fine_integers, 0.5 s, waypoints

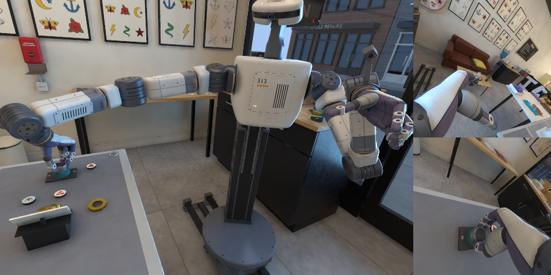R 386 -723 44, 0 0 -100, -100 1 0, 31, tips 14 22 124, 23 68 126, 6 68 125, -10 43 56, -22 41 51. L 560 68 328, 52 -80 -28, -84 -53 -4, 96, tips 15 12 123, 21 -106 124, 4 -106 125, -13 -107 122, -28 -104 102. Base. Camera 969 -234 449, -91 -1 -41, -4 100 7
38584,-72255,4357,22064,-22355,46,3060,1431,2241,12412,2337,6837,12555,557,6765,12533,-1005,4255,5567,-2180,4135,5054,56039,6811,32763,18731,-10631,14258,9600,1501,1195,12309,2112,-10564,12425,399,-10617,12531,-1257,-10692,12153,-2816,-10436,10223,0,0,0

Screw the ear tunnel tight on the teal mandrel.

38591,-72199,4485,21933,-22552,28,3449,1429,1999,12423,2355,7138,12557,558,6976,12544,-1053,4206,5578,-2137,4136,5048,55983,6796,32760,18726,-10640,14257,9600,1500,1195,12310,2112,-10563,12425,399,-10616,12531,-1257,-10692,12153,-2816,-10435,10223,6,2,0
